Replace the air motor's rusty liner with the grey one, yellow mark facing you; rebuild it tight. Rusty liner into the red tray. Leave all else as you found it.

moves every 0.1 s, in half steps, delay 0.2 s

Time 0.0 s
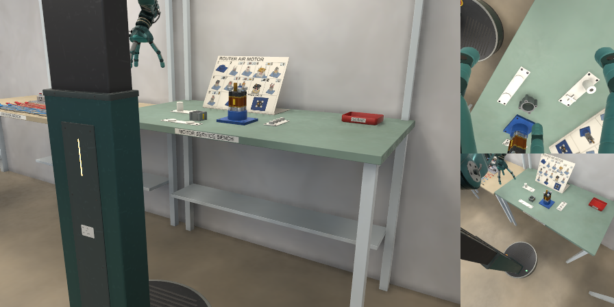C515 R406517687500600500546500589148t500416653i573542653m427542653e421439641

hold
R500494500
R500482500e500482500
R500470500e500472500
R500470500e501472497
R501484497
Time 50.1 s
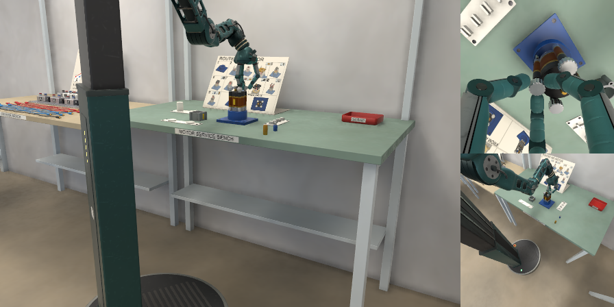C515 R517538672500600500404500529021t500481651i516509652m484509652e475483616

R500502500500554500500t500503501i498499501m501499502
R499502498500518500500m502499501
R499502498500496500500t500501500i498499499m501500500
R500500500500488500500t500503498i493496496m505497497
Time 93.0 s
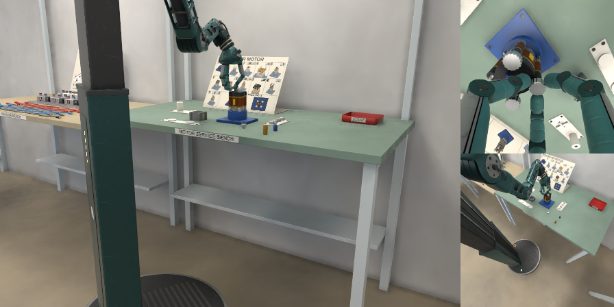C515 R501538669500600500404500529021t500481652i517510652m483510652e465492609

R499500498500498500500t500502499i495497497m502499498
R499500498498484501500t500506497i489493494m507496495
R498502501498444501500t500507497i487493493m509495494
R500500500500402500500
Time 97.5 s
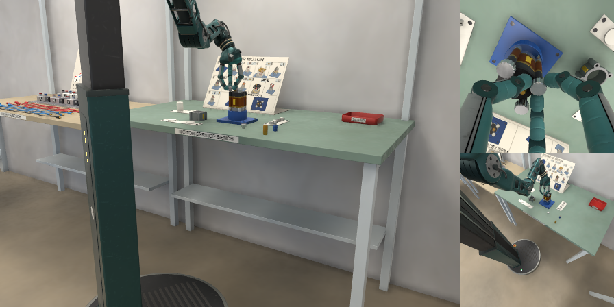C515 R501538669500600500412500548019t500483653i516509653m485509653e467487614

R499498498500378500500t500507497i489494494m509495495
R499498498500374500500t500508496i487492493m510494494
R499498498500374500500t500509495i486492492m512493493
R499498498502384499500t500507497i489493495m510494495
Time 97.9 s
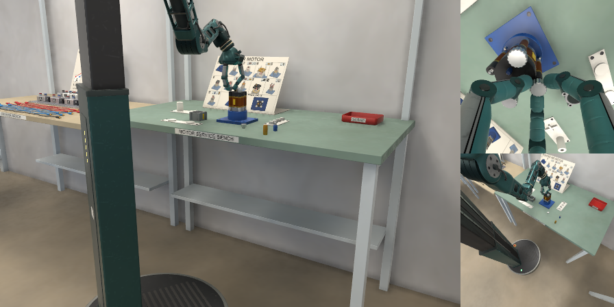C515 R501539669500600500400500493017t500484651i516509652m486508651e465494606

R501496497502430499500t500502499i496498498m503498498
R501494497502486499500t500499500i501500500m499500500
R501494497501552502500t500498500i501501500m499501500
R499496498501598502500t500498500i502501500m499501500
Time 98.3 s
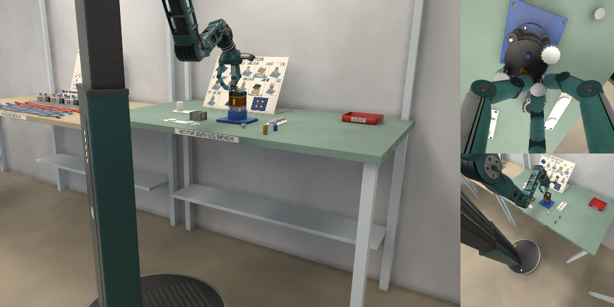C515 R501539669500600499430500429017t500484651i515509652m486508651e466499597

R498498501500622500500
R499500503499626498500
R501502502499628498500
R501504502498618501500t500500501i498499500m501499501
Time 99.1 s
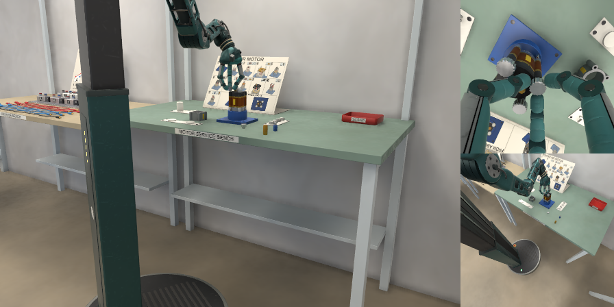C515 R501538669500600500411500545021t500481652i517510652m483510652e467487614

R500502500500444500500t500504498i493496496m506496496
R500500500500404500500t500505498i492496496m507496496
R499500498500380500500t500506497i491495495m508496496
R501500497500374500500t500507497i489494495m509495496
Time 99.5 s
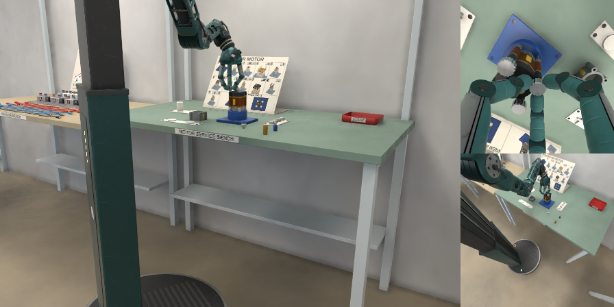C515 R501539669500600500406500535017t500484651i515509652m486508651e466489612

R501500497500372500500t500508496i488493493m511494494
R502498499502380499500t500509496i487492493m513493493
R502498499502424499500t500510495i486492492
R502498499502470499500m513492493
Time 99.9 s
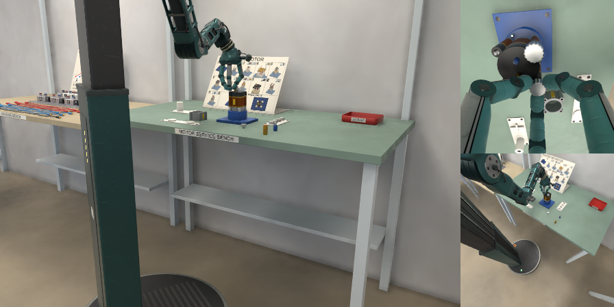C515 R501539669500600499413499451016t500484651i515508651m486508651e465497600

hold
hold
R502496499501506502500t500507497i490494495m510494495
R502494499501518502500t500502499i496498498m504498498
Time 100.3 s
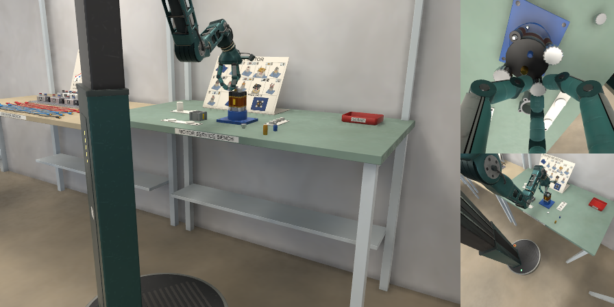C515 R501539669501600500435500424016t500484651i515508651m486508651e466499597

R502494499500558500500t500499500i501500500m499500500
R499496498500598500500t500499500
R498498501500622500500t500499500i501501500m499500500
R498500501500626500500m500500499
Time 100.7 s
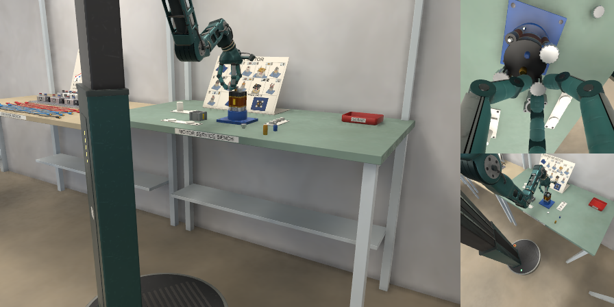C515 R501538669499600500422500437018t500483651i515509652m485509652e465499598

R501502502497626499500
R501504502497618499500t500498501i499499501m501499501
R503502501499574498500t500501500i498499499m502499500
R502502499500526500500t500506498i492495496m508496497
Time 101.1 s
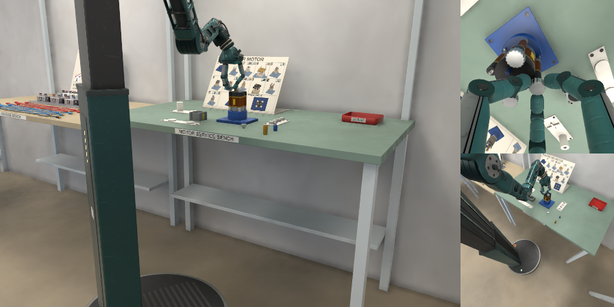C515 R501538669500600501402500519021t500482651i516509652m484509651e465492609

R499500498500498500500t500511495i486492492m513493492
R500500500500484500500t500508496m511494493
R500500500500446500500t500505497i490494495m508495495
R500498500501404502500t500504498
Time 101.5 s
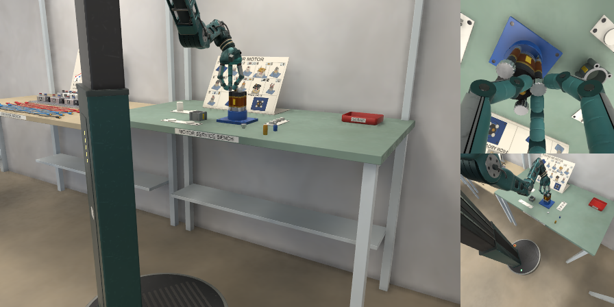C515 R501539669500600500412500548017t500484651i515509652m485508651e467487614

R499498498500378500500t500505498m509495496
R499498498500372500500t500507497i488493494m510494495
R499500498500374500500t500508496i487492492m512493493
R501498497502384499500t500507497i489494495m510494495
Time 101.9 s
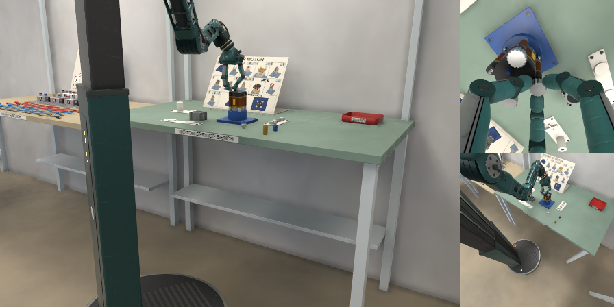C515 R501539669499600500400499493017t500484651i515509651m486508651e465494606

R501496497502430499500t500502499i496498498m503498498
R502494499502486499500t500499500i501500500m499500500
R499496498501552502500t500498500i501501500m499501500
R499498498501598502500i501501500
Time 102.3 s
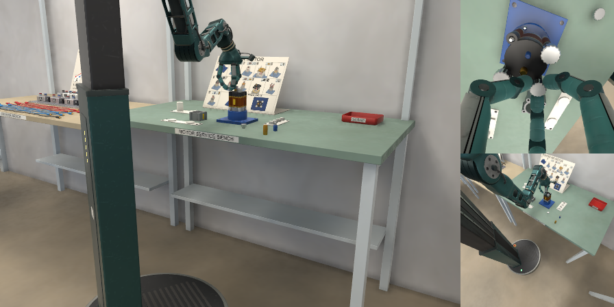C515 R501538669500600500432500427017t500484651i515509652m485509651e466499597

R500500500500622500500
R501500502499626498500
R501502502499628498500
R501504502500618500500t500499502i499500501m498501501
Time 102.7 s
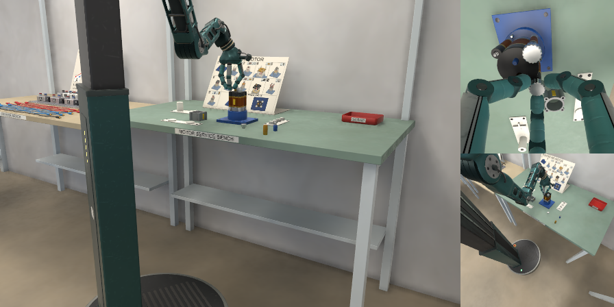C515 R501538669499600500403499474021t500482651i516510652m483510652e465496603

R500502500498574501500t500502502i497498501
R500500500498526501500
R500500500500498500500t500503498i495497497m506497498
R500498500500484500500t500506495i490494493m512493494
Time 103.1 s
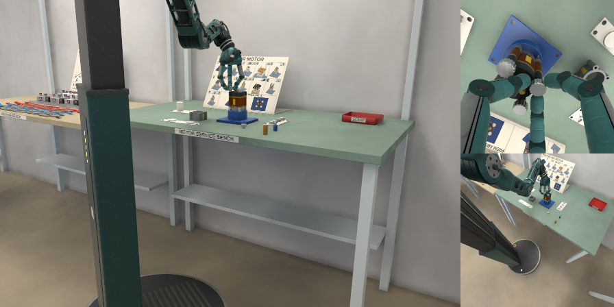C515 R501539669500600500412500548022t500482653i517510653m482510652e467488614

R501500502500444500500t500504497i492496495m509495496
R501500502500402500500i494496497m505497498
R500498500502378499500t500504498i492495496m506497497
R501498497502374499500t500506497i491494495m507496496
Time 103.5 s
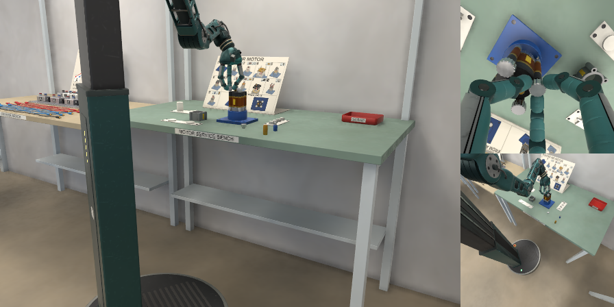C515 R501539669500600500406500535017t500484651i515509652m486508651e466489612

R501498497500374500500t500507497i489493494m509495495
R502498499500382500500t500508496i488493493m511493494
R502498499502424499500t500509496i487492492m513493493
R502498499502468499500i487492492
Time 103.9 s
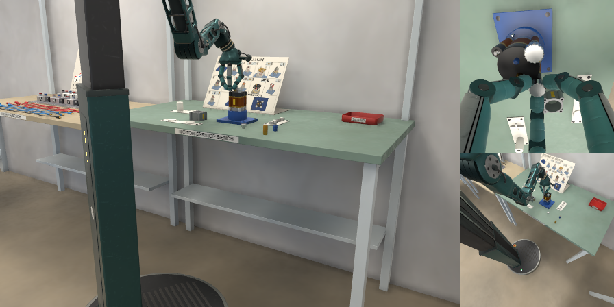C515 R501539669500600499413499451017t500484651i514508651m485508651e465498600

Ri487492492
Rt500507497i490493494m510494494
R502498499500502500500t500503499i494496497m506496497
R502496499500508500500t500501499i498499499m502499499
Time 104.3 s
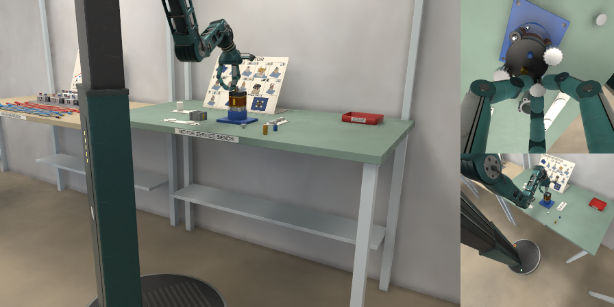C515 R501539669500600500435500424016t500484651i514508651m486508651e466499597

R500494500500520500500t500499500i501500500m499500500
R500494500500558500500
R499498498501598502500t500499500i501501500m500500499
R500500500500620500500
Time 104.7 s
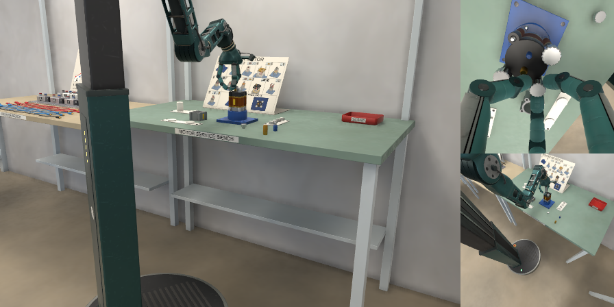C515 R501538669500600500430500428019t500483651i515509652m484509651e466499597

R499500503500626500500
R499502503497628499500
R500504500497618499500t500500502i499499501m499500502
R502502499497574499500t500497502i501501501m501500502
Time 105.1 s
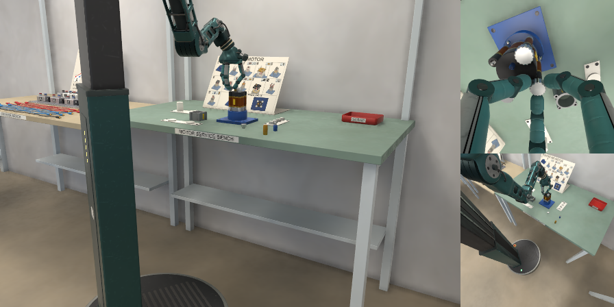C515 R501538669499600501400500496021t500482651i516509652m483510651e465494606

R502502499500526500500m502499501
R500500500501498502500t500502499i498499499m500500499
R500500500500484500500t500508497i491495496m506497497
R500500500500444500500t500512495i485492493m511493494
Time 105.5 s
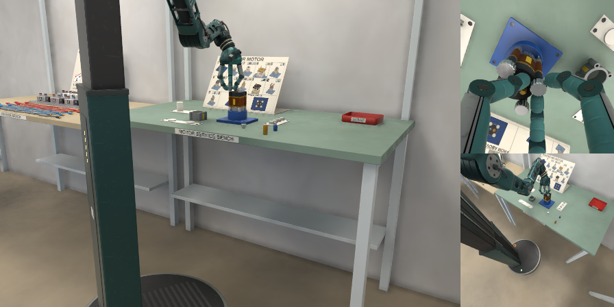C515 R501539669500600500413501549023t500480653i518510653m484509652e467487614

R500502500500402500500t500512494i483490490m514492492
R499500498500378500500t500509496i485492492m512493494
R499500498500374500500t500510495i484491491m513493493
R499500498500374500500
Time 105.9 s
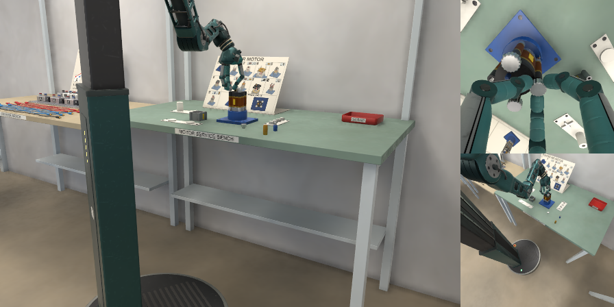C515 R501539669500600500401500515016t500485651i515509652m486508651e465492609

R501500497502384499500t500508497i488493494m510494495
R501496497502430499500t500503499i496498498m503498498
R501494497502486499500t500499500i501500500m499500500
R501496497501552502500t500499500i501501500
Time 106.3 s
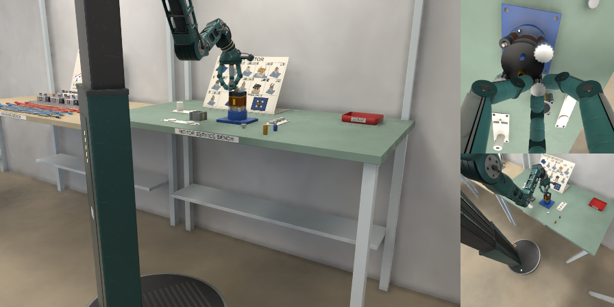C515 R501539669500600499425500434016t500485651i515509652m486508651e465499598

R500498500501598502500t500498500i502501500m499501500
R498500501500622500500
R499500503500626500500
R501502502498628501500
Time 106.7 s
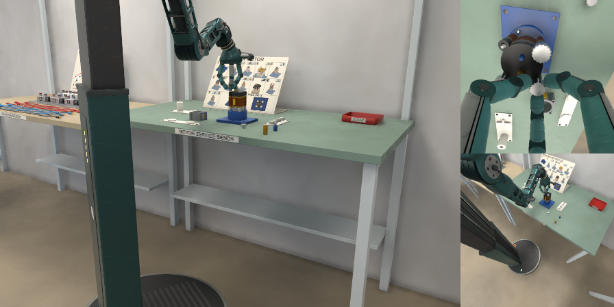C515 R501538669500600500417500444020t500483652i516509652m483510652e465498600

R503504501498618501500t500502500i498499500m501500501
R502502499497574499500i496498500m502499501
Rm503498500
R499500498500498500500t500501499i496498498m502499498
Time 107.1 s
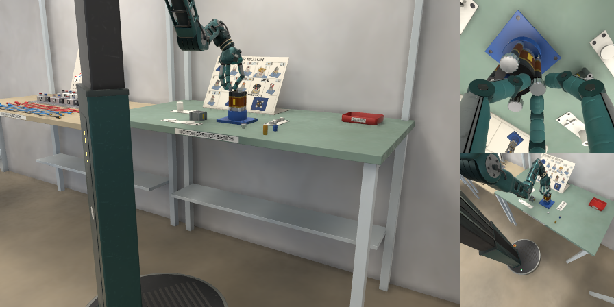C515 R501539669500600501408499538022t500482652i517510652m483510652e466489612

R500500500500484500500t500505498i493496496m506497497
R500500500500444500500t500507497i490494494m509495495
R500500500500402500500t500507497i490494494m510494495
R500498500500378500500t500507497i489494494
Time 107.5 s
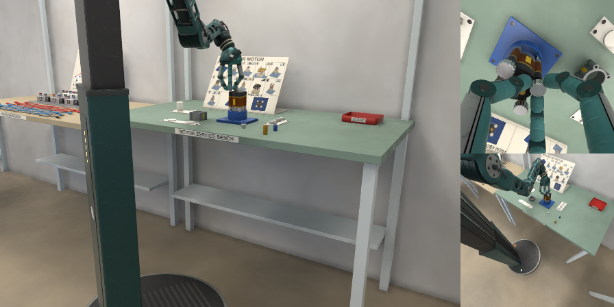C515 R501539669500600500412500547019t500483652i516509652m484509652e467488614

R500498500500374500500t500508496i488493493m511494494
R499498498500374500500t500510495i486492492m512493493
R499498498502382499500m513492493
R502498499502424499500
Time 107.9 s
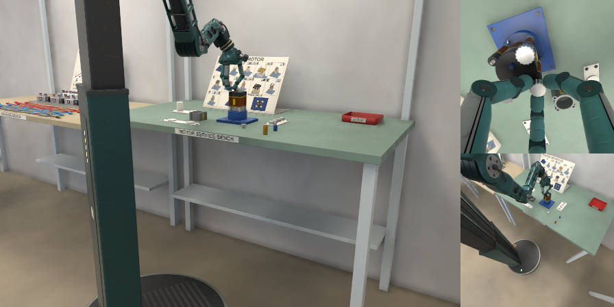C515 R501539669500600499404499471016t500484651i515509652m486508651e465496603

R502498499503468501500
hold
hold
Rt500506497i491495495m508495495
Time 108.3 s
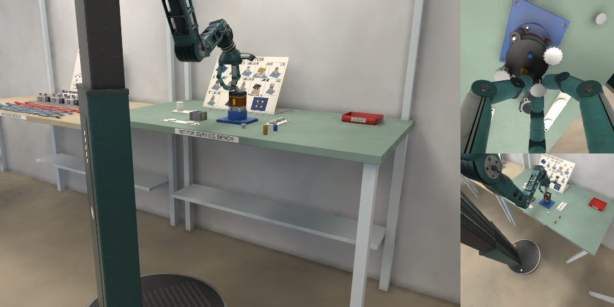C515 R501539669500600500435500424016t500485651i515509652m486508651e466499597

hold
R502496499500504500500t500503499i495497498m504497498
R502494499500510500500t500501500i499500500m501500500
R499494498500536500500t500499500i501500500m499500500
R499496498500580500500t500499500i501501500
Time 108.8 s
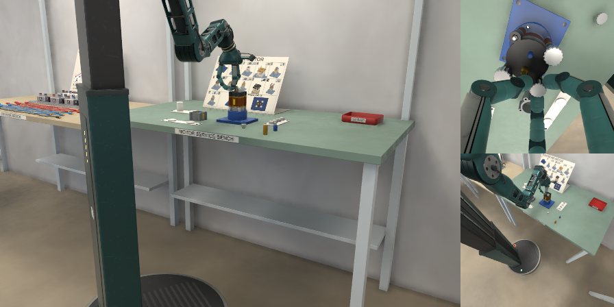C515 R501539669500600500434500425017t500484651i515509652m485509651e466499597

R497500499498612501500t500498499i502501499m500500499
R500500500498624501500
R501502502499626498500
R501504502499628498500
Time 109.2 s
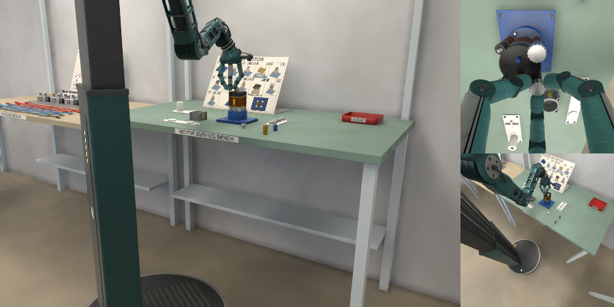C515 R501538669499600501411500454020t500483652i516509652m483510652e465497601

R501504502499600498500t500501502i498499501m498501501
hold
R500500500498508501500t500502501
R499500498499494503500t500501499i498499499m503499499
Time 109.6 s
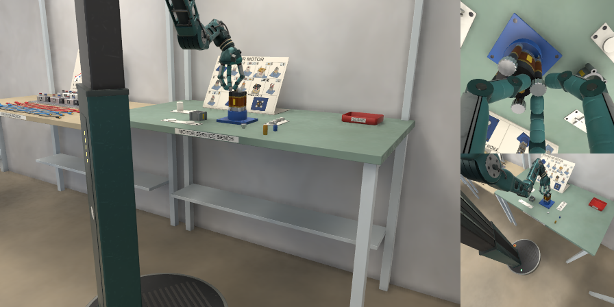C515 R501539669501600501411500545022t500482651i517510652m483510651e467488613

R500500500501466502500t500504497i493496496m508496496
R500500500501422502500i494497497m507496497
R500500500500388500500i494497497m505497498
R500498500502374499500t500505498i493496497m506497498
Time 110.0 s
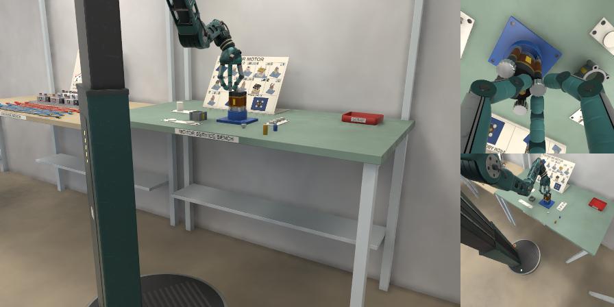C515 R501539669500600500411500546020t500483652i516509652m483510652e467488613

R499498498502372499500t500506498i491495496m507496497
R501500497502374499500t500507497i490494495m509495496
R502498499501404497500t500504498i495497497m504497498
R502496499502456499500t500499500i501500500m499500500
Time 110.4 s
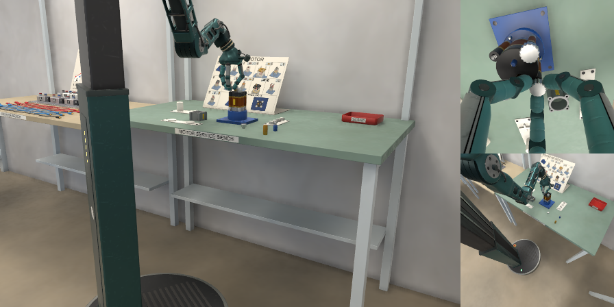C515 R501539669499600500408499461017t500484651i515509651m486508651e465497601

R502494499500520500500i501501500
R501496497501578502500t500498500i502501500m499501500
R500500500500614500500
R500502500500626500500
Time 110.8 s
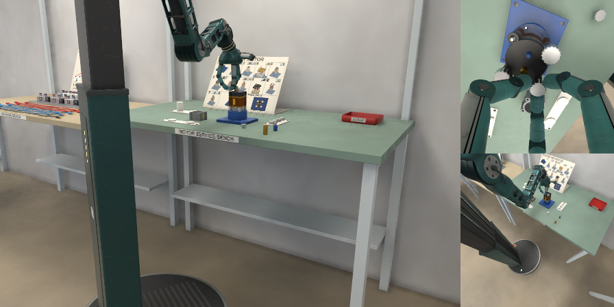C515 R501538669500600500428500431020t500483651i516509652m484509651e465499597

R499500503498628501500
R499502503498628501500
R500502500497598499500t500502501i498499501m502499501
hold
